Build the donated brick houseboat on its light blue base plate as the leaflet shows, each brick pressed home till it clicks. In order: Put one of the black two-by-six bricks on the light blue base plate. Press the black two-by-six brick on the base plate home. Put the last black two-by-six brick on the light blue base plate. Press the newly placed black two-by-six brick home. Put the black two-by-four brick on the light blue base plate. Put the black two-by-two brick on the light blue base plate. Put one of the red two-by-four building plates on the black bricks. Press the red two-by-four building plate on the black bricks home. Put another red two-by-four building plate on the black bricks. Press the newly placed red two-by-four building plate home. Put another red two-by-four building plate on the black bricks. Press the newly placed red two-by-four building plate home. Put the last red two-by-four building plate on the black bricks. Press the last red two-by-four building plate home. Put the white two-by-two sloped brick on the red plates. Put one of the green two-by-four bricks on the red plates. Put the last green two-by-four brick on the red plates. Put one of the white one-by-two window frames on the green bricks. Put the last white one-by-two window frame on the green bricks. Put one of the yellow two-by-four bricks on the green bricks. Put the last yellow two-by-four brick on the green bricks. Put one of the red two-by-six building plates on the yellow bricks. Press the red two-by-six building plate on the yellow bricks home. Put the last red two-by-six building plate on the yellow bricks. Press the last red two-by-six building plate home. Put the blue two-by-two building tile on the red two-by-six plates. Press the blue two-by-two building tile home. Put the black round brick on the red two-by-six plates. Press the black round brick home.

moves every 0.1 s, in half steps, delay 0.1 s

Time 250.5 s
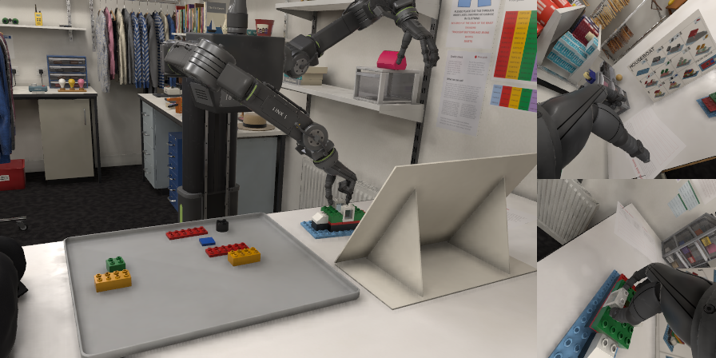C517 R552602535503600491594500533023t517515605i517563605m506537554r491536548l481535543e466519521 L601514579500600500441500581081t513510603i518411604m503411605r489410602l476412586e581478673

Rt497499500i497501500m500499506r500499505l500499503
Ri498499500m500500505r500499504l501499504
Rr500499504l501499503
Rr500500502
Rt499501500
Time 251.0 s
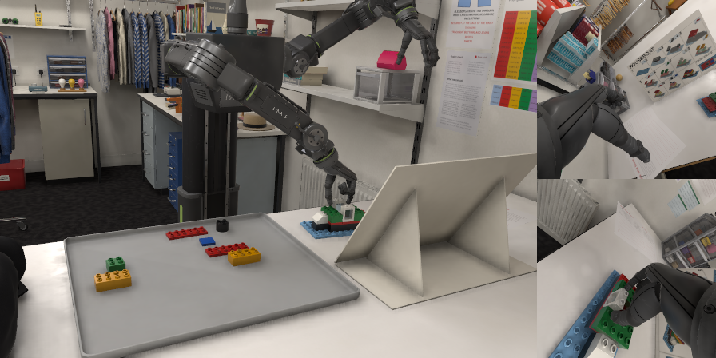C517 R552602535503600491594500533025t513513604i513565605m506536562r491534555l482533549e466519521 L601514579500600500441500581081t513510603i518411604m503411605r489410602l476412586e581478673

Rl500500501
hold
R496496501
R496486501
R496472501
R496464501
R496464501
R496474501
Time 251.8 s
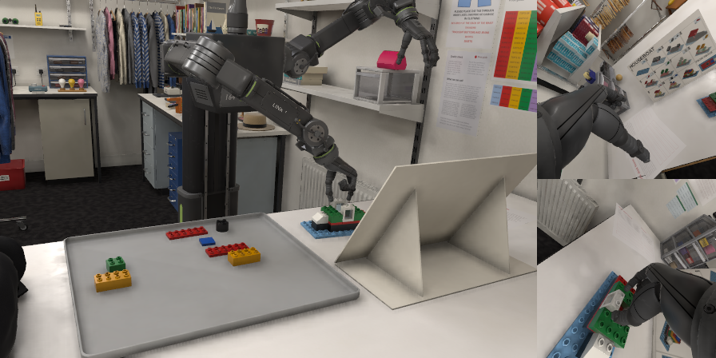C517 R552599535503600491594500533025t513514604i513565605m506536562r491534555l482533550e465517520 L601514579500600500441500581081t513510603i518411604m503411605r489410602l476412586e581478673

hold
hold
hold
hold
Rt500499500i500501500m500500501
Rt500494501i501507501m499501510
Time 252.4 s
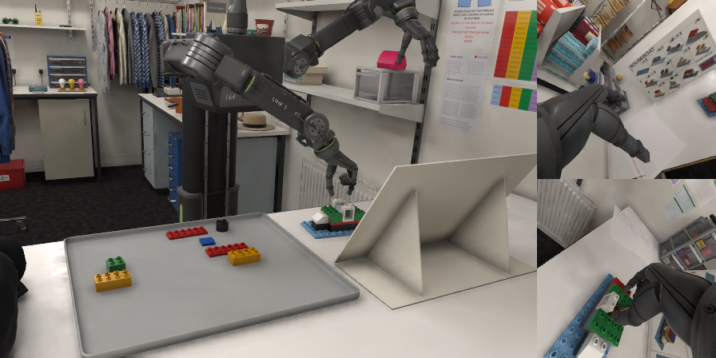C517 R552595535503600491594500533025t513514604i513565605m506536562r491534555l482533550e465515520 L601514579500600500441500581081t513510603i518411604m503411605r489410602l476412586e581478673

Rt500486501i503515501m498512530
Rt500480499i505520499m499531539
Rt500482498i505514499m500549531
Ri504509498m501536514
Rm501524502
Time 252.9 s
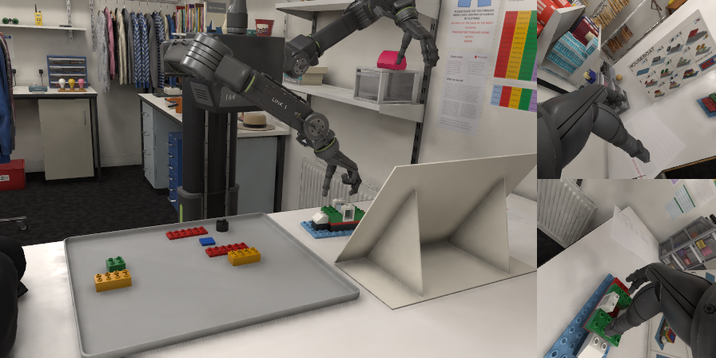C517 R552595535503600491594500533076t513492604i518587605m504574606r491534555l482533550e465515520 L601514579500600500441500581081t513510603i518411604m503411605r489410602l476412586e581478673

Rm501510499
hold
R496496501t500506501i500497501m500498499
R492486495i500495501m500496499
R482476487500498500500t500505501m500496500
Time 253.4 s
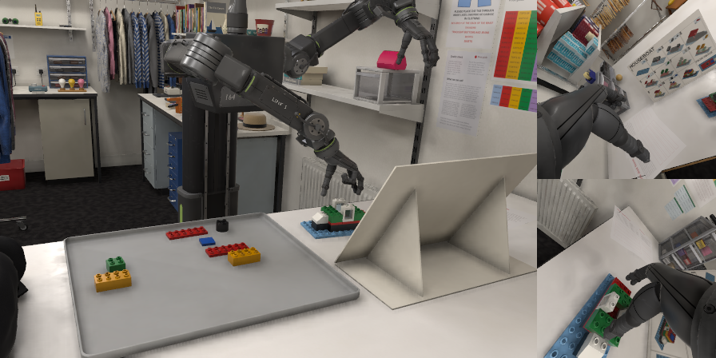C517 R552595535503600491594500533081t513493604i520587605m505587605r491534555l482533550e465515520 L601514579500600500441500581081t513510603i518411604m503411605r489410602l476412586e581478673

R463472469502498499500t500505501
R442476449503496501500t500510502i500497501m500496501r500500499l501500499
R419486428504496500500t500502500i500499500m500499500r501500500l501500500e413522475
R405492414504494500500t500497499m500499500r500500501l500500501e402530478
R398500406504494500500r500500501e399534483
